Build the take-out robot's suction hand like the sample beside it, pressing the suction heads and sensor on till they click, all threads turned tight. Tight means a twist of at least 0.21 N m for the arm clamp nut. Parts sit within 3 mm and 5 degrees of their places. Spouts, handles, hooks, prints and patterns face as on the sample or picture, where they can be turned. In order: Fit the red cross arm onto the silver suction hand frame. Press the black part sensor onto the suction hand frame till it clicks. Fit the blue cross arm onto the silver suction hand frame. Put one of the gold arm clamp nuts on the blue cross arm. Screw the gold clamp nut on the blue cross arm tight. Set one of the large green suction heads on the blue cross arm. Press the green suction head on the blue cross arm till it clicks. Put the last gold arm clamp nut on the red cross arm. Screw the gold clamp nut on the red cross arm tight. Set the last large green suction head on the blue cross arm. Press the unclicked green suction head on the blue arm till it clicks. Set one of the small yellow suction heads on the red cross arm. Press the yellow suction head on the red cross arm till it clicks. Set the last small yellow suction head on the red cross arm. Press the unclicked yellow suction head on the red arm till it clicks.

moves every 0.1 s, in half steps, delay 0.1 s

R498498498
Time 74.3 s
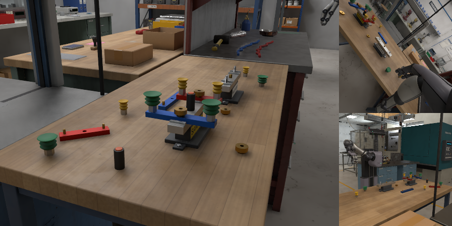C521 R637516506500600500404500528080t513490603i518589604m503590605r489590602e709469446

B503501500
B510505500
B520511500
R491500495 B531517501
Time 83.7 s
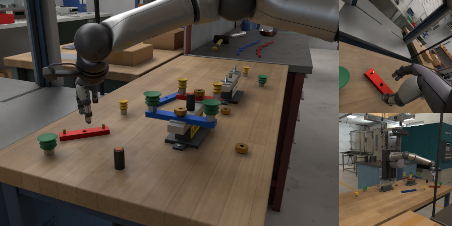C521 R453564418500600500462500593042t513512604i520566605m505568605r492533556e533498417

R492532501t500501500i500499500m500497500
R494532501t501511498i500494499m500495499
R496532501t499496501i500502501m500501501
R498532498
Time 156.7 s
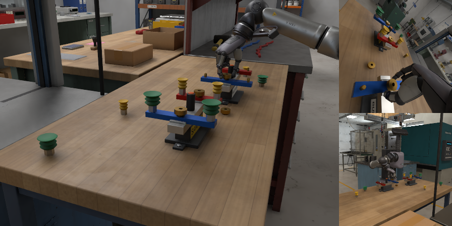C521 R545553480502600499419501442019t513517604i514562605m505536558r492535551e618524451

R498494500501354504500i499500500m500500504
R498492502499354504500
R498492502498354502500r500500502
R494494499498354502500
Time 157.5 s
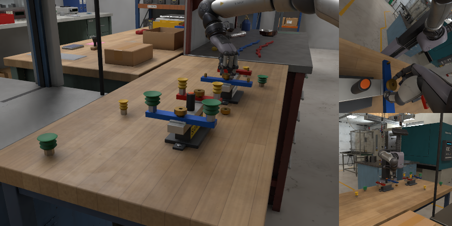C521 R544552480500600500569500428020t513517604i513562605m505536562r492534556e585494454

R499498496498352500500
R501496496498352500500
R501496496500352500500
R501496496500352500500
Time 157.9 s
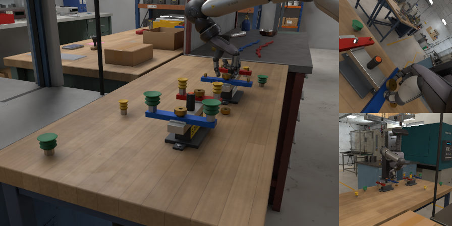C521 R544552480500600499600500501020t513517604i513562605m505536562r492534556e585487452

R499498496500358500500
R499498494500386500500
R497498494500418500500
R497498496500442500500
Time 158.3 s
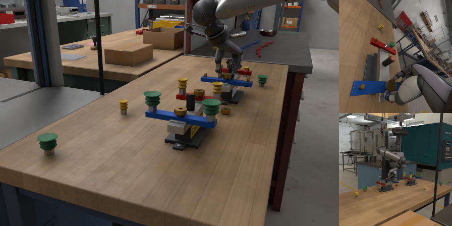C521 R544552479500600499584501555020t513517604i513562605m505536562r492534556e595487452

R500498498500456500500
R500498498500460500500
R500500498500460500500
R497500496500458500500e545574513
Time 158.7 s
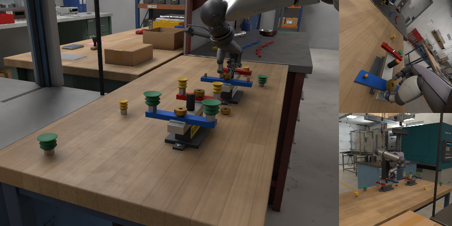C521 R544552479500600499566501575020t513517604i513562605m505536562r492534556e601490453

R497500496500454500500
R497500496500446502500e556696507
R502500498500438502500
R508498499502432502500e549638477
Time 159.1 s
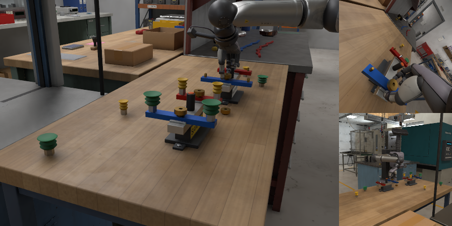C521 R543552479500600498543502590020t513517604i513563605m505536562r492534556e609514455

R510498498502416500500e564592469
R508496501502394500500e578568460
R509496503502374500500
R509496503504362501500
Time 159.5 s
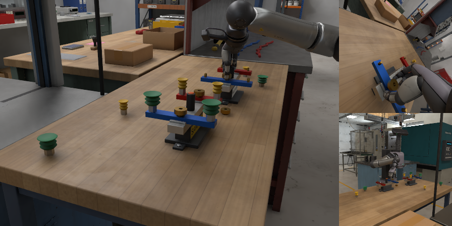C521 R544553479500600497491503600020t513517604i513562605m505536562r492534556e619528449

R507496503504356501500
R504496501504354501500
R502496502505380503500e524528474
R500496502505424503500
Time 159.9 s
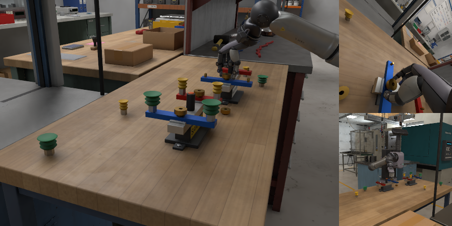C521 R545552479501600498425502566020t513517604i513562605m505536562r492534556e628536442

hold
hold
hold
hold
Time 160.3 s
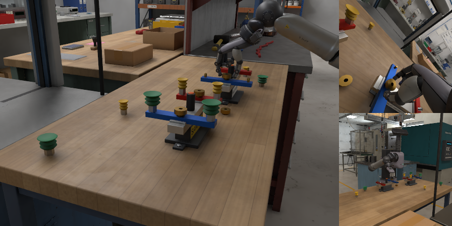C521 R545552479500600500415500553020t513517604i513562605m505536562r492534556e628537441

hold
R498498498500502500500t500504500i500496500
R497498496500504500500
R497498496500510500500
R499500496500524500500t500503500i500496500
